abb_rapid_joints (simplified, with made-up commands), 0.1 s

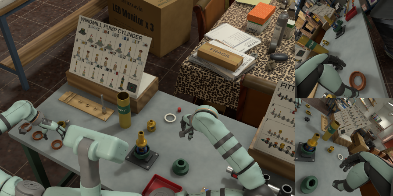R joints 110 117 -50 125 144 -94 52, 418 -302 240, 0 0 -100, 94 35 0, 33, tips 13 17 104, 20 62 106, 5 62 105. L joints 73 94 -46 108 149 -78 -28, 500 277 56, 0 1 -100, -17 99 0, 61, tips 13 -2 105, 20 -76 106, 5 -77 105. Torso joints 101. Base. Camera -414 -245 1214, 72 8 -69, 10 -100 -1
T_ROB_R: MoveAbsJ [110.5,116.9,-49.5,125.4,143.8,-93.8,51.9], v10, fine, tool0;
T_ROB_R: g_MoveTo 32.9;
T_ROB_R: Set_thumb [13.1,16.5,104.5];
T_ROB_R: Set_index [20.2,62.2,105.6];
T_ROB_R: Set_middle [5.2,61.9,105.0];
T_ROB_L: MoveAbsJ [72.7,94.0,-45.9,108.2,148.5,-78.4,-28.5], v10, fine, tool0;
T_ROB_L: g_MoveTo 61.4;
T_ROB_L: Set_thumb [13.1,-2.4,104.6];
T_ROB_L: Set_index [19.6,-76.2,105.5];
T_ROB_L: Set_middle [5.3,-76.5,105.2];
Set_torso [100.6];
Set_base [0.0,0.0,0.0];

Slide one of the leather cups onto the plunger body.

T_ROB_R: g_MoveTo 33.0;
T_ROB_R: Set_thumb [13.3,16.5,104.5];
T_ROB_L: MoveAbsJ [69.4,93.5,-46.2,109.0,145.8,-74.8,-31.2], v150, fine, tool0;
T_ROB_L: g_MoveTo 61.7;
T_ROB_L: Set_thumb [13.2,-2.2,104.6];
T_ROB_L: Set_index [19.6,-76.5,105.5];
T_ROB_L: Set_middle [5.2,-76.7,105.2];
Set_base [0.0,0.1,0.0];
